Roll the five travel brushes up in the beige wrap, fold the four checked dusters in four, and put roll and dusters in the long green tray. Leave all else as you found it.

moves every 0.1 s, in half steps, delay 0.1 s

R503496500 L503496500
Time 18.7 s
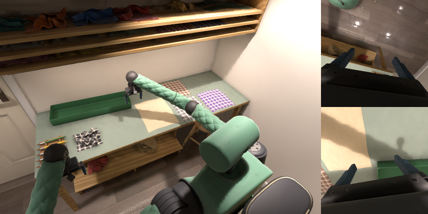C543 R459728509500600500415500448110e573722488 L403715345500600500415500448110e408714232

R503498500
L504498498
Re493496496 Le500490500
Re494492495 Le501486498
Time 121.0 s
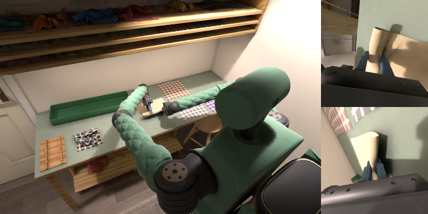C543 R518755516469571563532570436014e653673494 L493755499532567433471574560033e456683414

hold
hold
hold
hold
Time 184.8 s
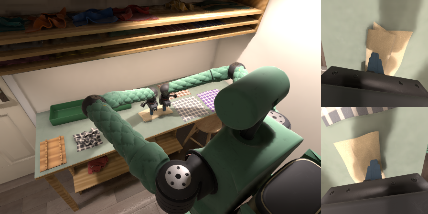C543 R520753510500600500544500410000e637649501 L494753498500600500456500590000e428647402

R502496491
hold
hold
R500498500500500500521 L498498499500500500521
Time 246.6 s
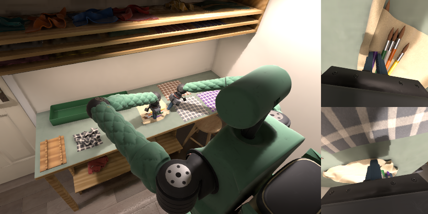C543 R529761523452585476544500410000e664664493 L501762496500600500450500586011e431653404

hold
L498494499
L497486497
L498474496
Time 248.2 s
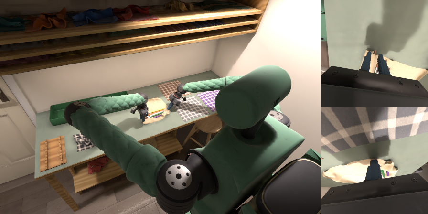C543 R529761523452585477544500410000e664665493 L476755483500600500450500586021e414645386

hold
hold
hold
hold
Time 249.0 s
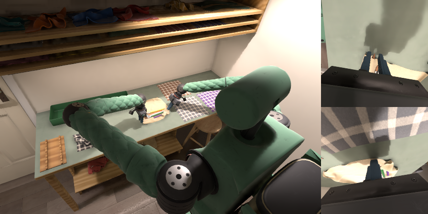C543 R529761523452585476544500410000e664665493 L474757482500600500451500587021e413646385

L495514496500502500500
L498518499
L501516498
L503512500
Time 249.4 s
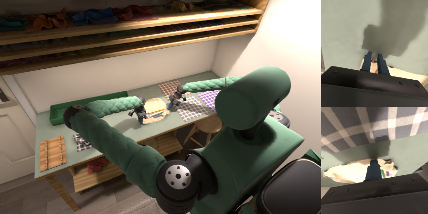C543 R529761523452585476544500410000e664665493 L473761482500600499452501587018e413649385

L506506502
L512500505
L518496507e520506525
L518498507
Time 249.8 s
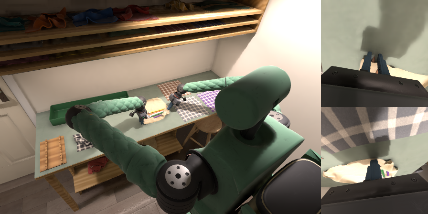C543 R529761523452585476544500410000e664665493 L475762483500600499451501587018e414650386

L510496503
hold
hold
L500498497
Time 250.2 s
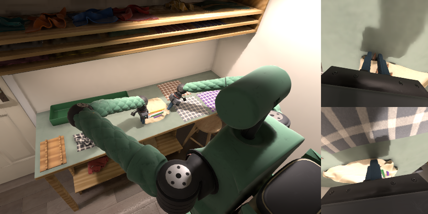C543 R529761523452585476544500410000e664665493 L477762484500600500451500587018e416649388

hold
hold
hold
L498498499
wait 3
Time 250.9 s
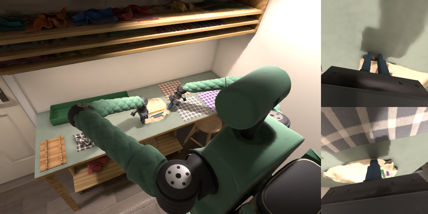C543 R529761523452585476544500410000e664665493 L477762484500600500451500587018e416650388

L501498498502500501491
L500498497502500501491
L500498497500500500491
L500498497500500500497
hold
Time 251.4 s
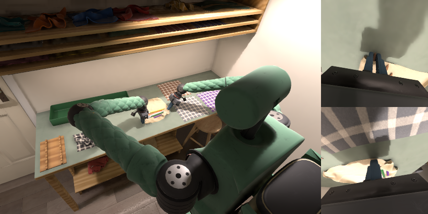C543 R529761523452585476544500410000e664665493 L477762484500600500452500587010e416650388

hold
hold
hold
L492496493
L485496490
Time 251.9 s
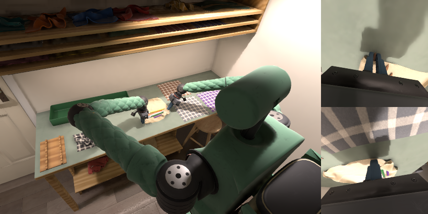C543 R529761523452585476544500410000e664665493 L477762484500600500452500587009e416650388

L482498487
L480498486
L476496485
L476496485
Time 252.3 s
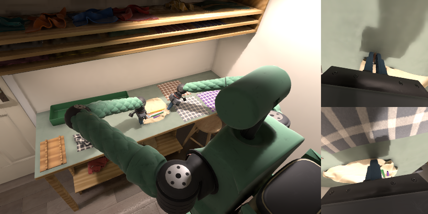C543 R529761523452585476544500410000e664665493 L473762482500600500452500587009e414649385

L477496483
L479498485e497504495
L479498485
L480496486
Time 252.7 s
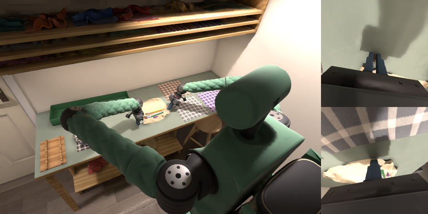C543 R529761523452585476544500410000e664664493 L468762479500600500452500587009e411649382

L482496487
L484496491
hold
hold
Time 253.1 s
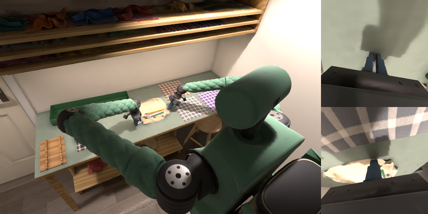C543 R529761523452585476544500410000e664664493 L464762477500600500452500588009e409648378

L500498497
hold
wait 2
L484496489
L467496480
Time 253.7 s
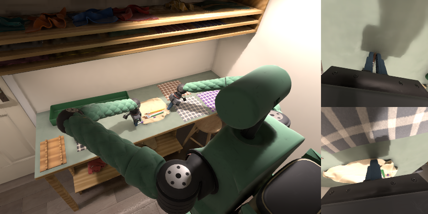C543 R529761523452585476544500410000e664664493 L464762477500600500452500588009e409648378

L456498475e487506478
L452498472500502500500e487502478
L448496471e485502474
L447496470500502500500e484504470
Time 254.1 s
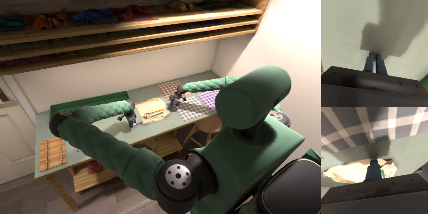C543 R529761523452585476544500410000e664664493 L454762472500600500452500588009e404647372

L444498467e483508467
L445498469500502500500e485508469
L448498471e488506474
L452498472500502500500e490504478
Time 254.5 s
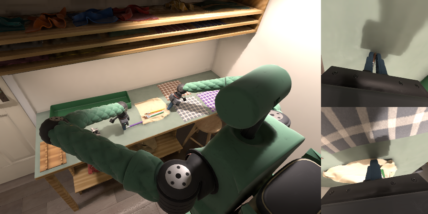C543 R529761523452585476544500410000e664664493 L442762465500600500453500588009e399646363

L458498475
L466498481
L481496489
hold
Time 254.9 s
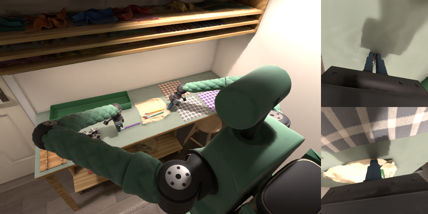C543 R529761523452585477544500410000e664664493 L433762461500600500454500589009e396646356

hold
L501498498
L501498498500500500512
hold
L500498497
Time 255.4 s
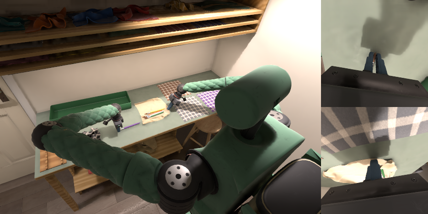C543 R529761523452585476544500410000e664664493 L433762461500600500454500589011e396646355

hold
L500496497
R504492498503500497500 L501484498500502500500
R506482500504500493500 L503470500
R507470501504500493500 L504460501500502500500
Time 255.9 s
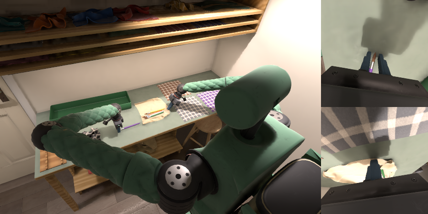C543 R529761523453585477544500410000e664664493 L433761461500600500455500589021e396645355

R507464498505500491500 L507460501
R505466494509500484500 L513472503500502500500e507492516
R502468489512500476500 L522484508e510498525
R496470480513498472500 L532492515e516508537
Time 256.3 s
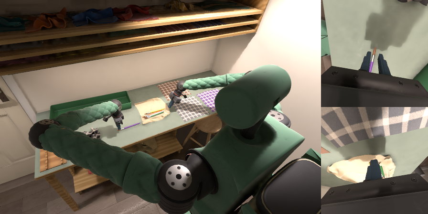C543 R531755523460590481544500410000e664658494 L435754462500600500456500590021e396642355

R494474474513500469500 L543498518e519512543
R492468469515500470500 L547494522e522510548
R493472468515500470500 L547494522e522512545
R495474469516500469500 L543494518e520508541
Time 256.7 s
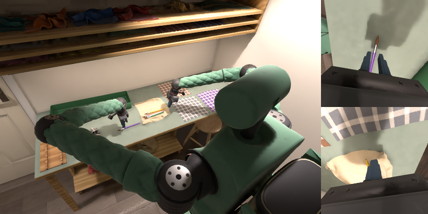C543 R529749518481598490544500410000e656649498 L444753466500600499456500590021e399641361

R495478475515500470500e427472514 L535496514
R497486485508500481500e444480510 L519496508
L506494502
hold
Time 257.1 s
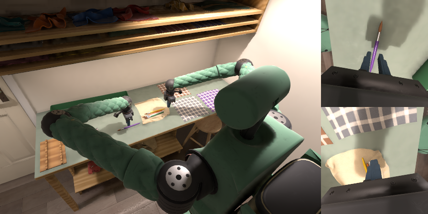C543 R528745514500600500544500410000e646641500 L451752470500600500456500590021e401641367

hold
hold
hold
R492524493
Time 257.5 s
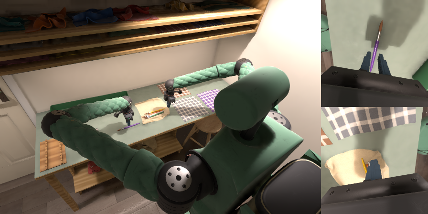C543 R529745513500600500544500410000e645641500 L451753470500600500456500590021e401641367

R487552491
R489558491
R492550493e466530503
R497538495
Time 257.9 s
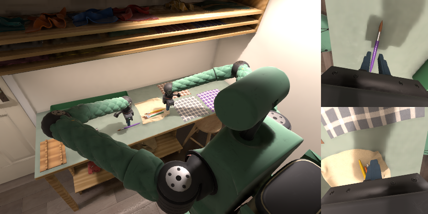C543 R527754512500600499544499410000e642646501 L451753470500600500456500590021e401641367

R501526496
R502514494
R505504494
R513500488
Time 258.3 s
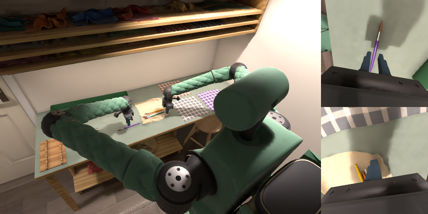C543 R526761512500600499544499410000e640649501 L451753470500600500456500590021e401641367

R521498479
R524496475
R525496477
R525496474
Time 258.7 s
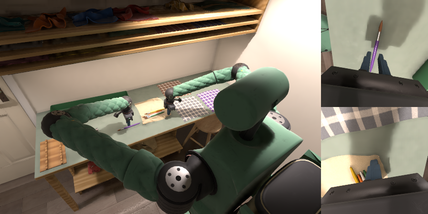C543 R530761508500600500544500410000e644649500 L451753470500600500456500590021e401641367

R526498472e510504498
R529498469e513502498
R528498471e513504498
R528498471e513504498
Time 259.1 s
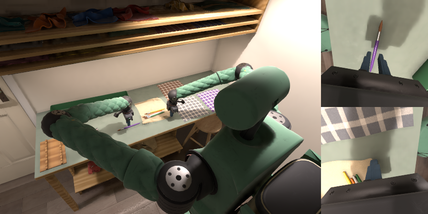C543 R536761502500600500544500410000e649648499 L451753470500600500456500590021e401641367

R526496472
R519496474
R515494476
R511482478
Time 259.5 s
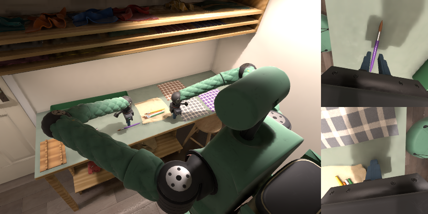C543 R541761497500600500544500410000e654648498 L451753470500600500456500590021e401641367

R507468480
R496454486
R489446491e483478504
R481442497
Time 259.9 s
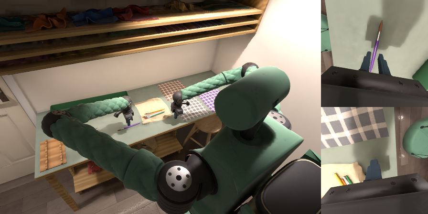C543 R542755493500600500544500410000e657646498 L451753470500600500456500590021e401641367

R476442500
R483464498
hold
R500496497
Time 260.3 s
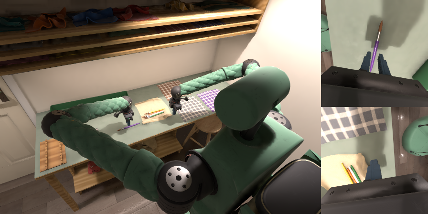C543 R539745493500600500544500410000e655641498 L451753470500600500456500590021e401641367

hold
R498498499500498500514
R488498505500486500509 L497498497
R475498510500474500514 L494498495
R469498515500468500500 L492498493
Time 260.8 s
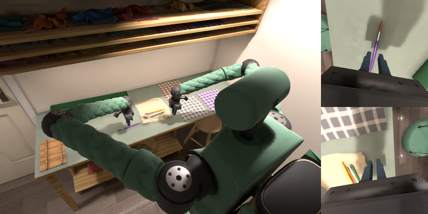C543 R538745494500600499548499412014e654641498 L451753470500600500456500590021e401641367

R467498517502468501515e452498509 L492498493
R465496520502468501500e450498510 L492498493501498498500
R462496520500468500507 L491498495
R458496522500468500500 L491496495
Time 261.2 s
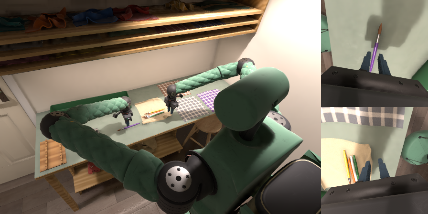C543 R530745498500600499568500426023e647640500 L449753469500600500455500590021e400642365

R459498523500468500508 L492498493
R459498523502470501500 L491498492
R458498525502468501508 L490498494
R456498523501468498500 L490498494
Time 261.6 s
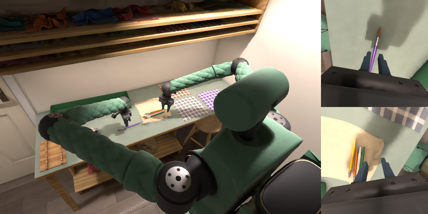C543 R521745504500600499584500445038e638641501 L447753468500600500455500589021e400642364

R455498525501468498507e439506503 L492498493500498500500
R454498523502470501500 L492498493e505506510
R454496523502468501508e442514500 L492498493
R456498523500468500500e443522499 L493498496
